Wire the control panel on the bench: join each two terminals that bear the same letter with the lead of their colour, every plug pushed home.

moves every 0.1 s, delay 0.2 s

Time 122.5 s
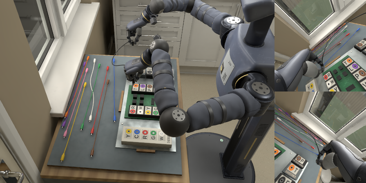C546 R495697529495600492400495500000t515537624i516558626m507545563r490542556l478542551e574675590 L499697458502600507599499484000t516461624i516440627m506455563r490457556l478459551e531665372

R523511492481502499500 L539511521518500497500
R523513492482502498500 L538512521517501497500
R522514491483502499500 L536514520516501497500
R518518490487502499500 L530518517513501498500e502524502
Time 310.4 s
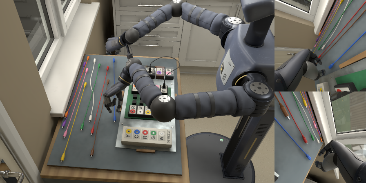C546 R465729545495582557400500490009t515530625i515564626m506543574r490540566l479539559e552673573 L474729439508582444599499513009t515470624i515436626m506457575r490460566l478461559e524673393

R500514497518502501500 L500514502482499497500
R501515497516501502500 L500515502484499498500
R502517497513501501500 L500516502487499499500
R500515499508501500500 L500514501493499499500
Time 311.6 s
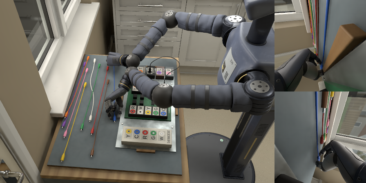C546 R466741543494555583400498494008t514531625i515564626m506543574r490540566l479539559e542681558 L474741439513555418599503517007t513468624i515436626m506457575r490460566l478461559e525683418

Rt501506500 Li501509499
Rt501506500i501489499 Lt502495500i502510499
Rt501502499 Lt502494500i502511499
Rt502506498i502487496m500500499r500500499 Lt502496498i502509497m500500499
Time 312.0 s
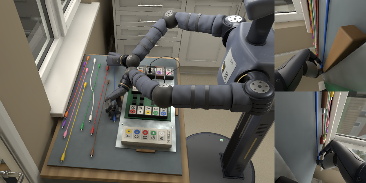C546 R465741543494555584400497494001t514536625i515561627m506543574r490540566l479539559e542682558 L474741440512555417598503517001t514464625i515438627m506457575r490460566l478461559e525683418

Rt502511496i503482494m500500497r500500497l500501498 Lt502491497i502514495m500500497r500500498l501499499
Rt503515495i504478492l501500497 Lt503486495i504520493r500500497l501499497
R501512502m500500497r500500497l501501497 L500511499t503486495i504521493m500500497r500500497
R501508501t502514495m500500497r500500497l501501498 L500506499m500500497r500500497l501500497
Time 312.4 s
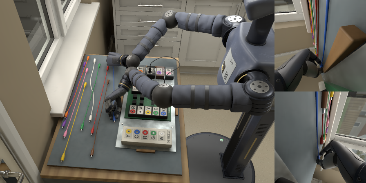C546 R465741543494555584400497494000t514538624i515560627m506543572r490540564l479539558e542682558 L474741439512555417598503517000t514461624i515439627m506456573r490460565l479461559e525683418

R501502501m500500497r500500497l500500498 L500501499t502486495m500500497r500500497
R501496501m500500497r500500497l500500498e501492505 L500495499m500500497r500500497l500500498
R501492501m500500497r500500497l500500498e500490504 L501491500m500500497r500500497l500500498e498490496
R501491501t502512496i503482494m500500497l500501498 L501491500t502488496i502518494m500500497l500500498e499489498
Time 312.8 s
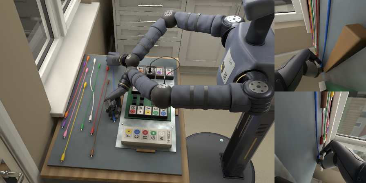C546 R465741543495555583400499494000t514539624i515560627m506544569r491540560l479540555e543681559 L474740439513555418599501517000t515461624i516440627m506456569r490460561l479461555e525682417

Rt502508498i502487496m500500497r499501498l500501498 Lt501492498i500513496m500500497r500499497l500499498e500494500
R501500500t501507498i501489497m500501498 Lt501494498i500511497m500500497
Rt501509498r500502500l500501500 Lt501492497m500499498l500499499
Rt501510497r500502500 Lt501491497m500499500r499498500
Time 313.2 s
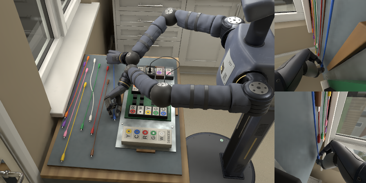C546 R466738544495556583400500494000t515537625i516558627m506544565r490541558l479541552e543679560 L474738439514556418599501517000t515463625i515441627m507456565r490459558l479460553e524680416

Li501509497
hold
hold
hold
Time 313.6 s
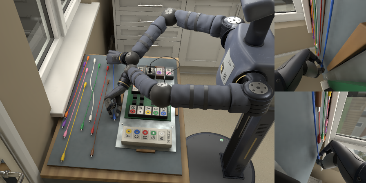C546 R466738544495556583400500494000t515537625i515559627m506545564r490543557l478541552e543679560 L474738439514556418599500517000t515463625i515441627m507455565r490458558l478459552e524680416

R500499500 L500499500
R500494499499500500500t501512496i502487496 L500494500501500500500t501488496i502512496
R500488498497500500500i502486496r500500499l500500499 L500488501503500500500t501487496m500500499r500500499l500499500
R502479494493500501500m500500499 L500479502507501500500m500500498l500499499
R504471490490501501500t501512496 L501471503510502500500t502487496
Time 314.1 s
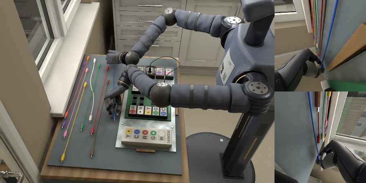C546 R466737543496556583400500494000t515537625i515559627m506545564r490543557l478541552e543678560 L474737439514556418599500517000t515463625i515441627m507455565r490457558l478459552e524679416

R507466486487501500500 L502466500513502501500
R510465482485501500500 L504465497516501501500
R512465481483501500500e508483511 L504465495517502501500e502475464
R512466480482501500500e508484510 L504466494518502501500i502514496r500499499e505469464
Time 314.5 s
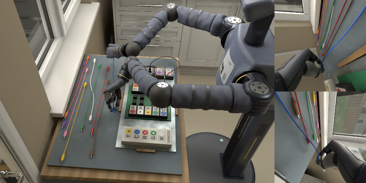C546 R467726539496567574400499495000t515537625i515559627m506545563r490542557l478541551e545673564 L474726441512567427599499514000t515462624i515441627m507455563r490458557l478458551e523672408

R514467479481502500500t501514495i503485495r500501499e507487509 L505468493519502500500t501488496i502513496e507475463
R516469477481502500500t501513495i502486495m500500499 L505470492519502500500t501487495i502514495
R518474472481502500500t501514495i502485495 L506474487518502500500t501488496i502513496
R522479468481501500500t501513496i502487496 L508479483518502501500
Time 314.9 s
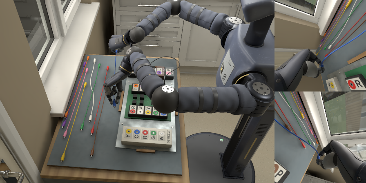C546 R473712530496585553400497497000t515537625i516558627m506545563r490543556l478541551e548667569 L476712439509584447599496511000t515462624i515440627m507455563r490457556l478458551e525661392

R525484464482501500500 L510483480519502501500
R528486462482501499500t502515495i503484495 L511486479519502500500
R529487460481501499500t502517494i503481494e500500500 L511487478519502500500
R529488460481502500500t501514495i502484494 L511488477518502501500
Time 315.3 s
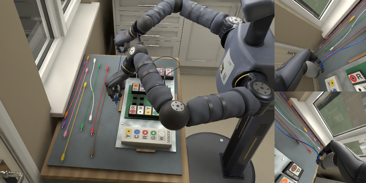C546 R482703515497596528400496500000t515537625i516559627m506545563r490543556l478541551e550665571 L479703433506596472600495506000t515462624i515440627m507455563r490457556l478458551e531660372

R529490461482502500500t501512496i501486496 L511491478518502501500
R529493460482501500500 L510493479518503500500
R529498459483501500500t502514495i503485495e495504494 L510498479517502500500
R529503458484501499500t502512496i503486495e492507490 L510503480516502501500
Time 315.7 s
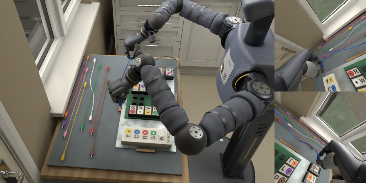C546 R495698497497600500400497503000t514537625i515559627m506545563r490543556l478541551e550666570 L484698425504600500600496501000t515462624i515440627m507455563r490457556l478458551e542664353

R529507457485501499500t502513496e489511486 L510507481515502501500
R529509457486501500500i501487496 L510508481514502500500
R529510457486501500500 L510509482514502500500
R529510457486501500500 L510510482514502501500
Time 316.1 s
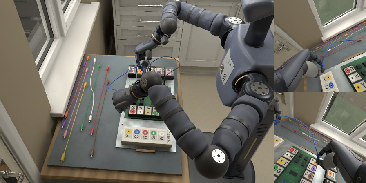C546 R508698477497597476400498506000t515537625i517559627m506545563r490543556l478541551e546670566 L488698417503597524600497497000t515462624i515440627m507455563r490457556l478458551e556670339

R528511458486501500500 L510511482514501501500
R527512461487500500500 L510512484513501500500
R523516467490500500500e491520475 L510515490510501500500
R517520474493500500500e494519479 L510520497507501500500
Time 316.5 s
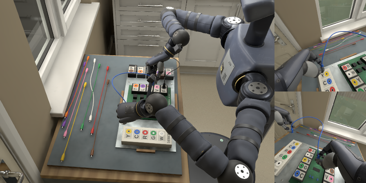C546 R520703458496590456400499507000t515538624i515559627m506545562r490543556l478541551e540677556 L493702410504590544600499494000t515462624i515440627m507455563r490457556l478458551e572674330

R512525482496500500500e497519483 L509525503
R509528488e499518488 L508528507
R507528491e500517491 L508527508
R506525492e501516491 L508525508
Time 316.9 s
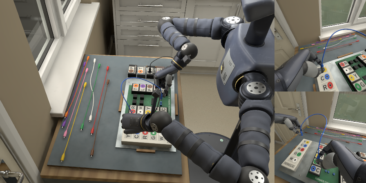C546 R528711445496585447400500507000t515538624i515559627m506545562r490543556l478541551e537686546 L497711408504585553600500492000t515462624i515440627m507455563r490457556l478458551e580675327

R505519494e501512494 L506520506
R503513496 L504513505
R501506498 L502506502
hold
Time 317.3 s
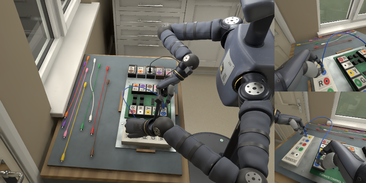C546 R531722442496584447400500507000t515538624i515559627m506545562r490543556l478541551e538693543 L500721411504585553600500492000t515462624i515440627m507455563r490457556l478458551e580677327

R500500500 L500500500
hold
hold
hold
